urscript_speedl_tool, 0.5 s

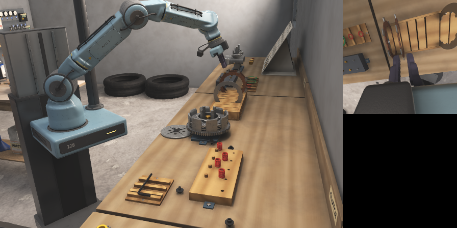R 219 296 1380, 36 92 -12, -32 0 -95, 14. Base. Camera 460, -2 35 94, 100 5 0

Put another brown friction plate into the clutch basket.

speedl(in_tool([0.001, 0.004, 0.063, 0.00, 0.00, 0.00]), a=5)
rq_move(205)
set_base([0.000, 0.000, 0.000])
